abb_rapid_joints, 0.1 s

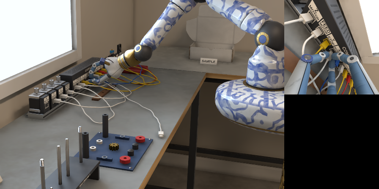R joints 33 60 34 99 10 -32 20, 748 -72 58, 86 -4 -51, 22 -87 44, 10, tips 0 -16 146, 7 4 143, -14 8 146. Torso joints 583. Base. Camera 111 1491 527, 25 -92 -31, -96 -27 2
MoveAbsJ [32.8,60.1,34.2,98.6,10.2,-32.2,19.7], vmax, fine, tool0;
g_MoveTo 10.4;
Set_thumb [0.0,-15.7,145.5];
Set_index [6.5,4.2,143.1];
Set_middle [-13.8,8.4,146.3];
Set_torso [583.5];
Set_base [0.0,0.0,0.0];

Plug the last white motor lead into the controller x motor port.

MoveAbsJ [34.6,61.1,35.7,100.4,7.4,-35.5,21.2], vmax, fine, tool0;
g_MoveTo 0.0;
Set_thumb [0.0,-10.9,143.4];
Set_index [7.5,3.7,143.5];
Set_middle [-8.8,2.2,143.3];
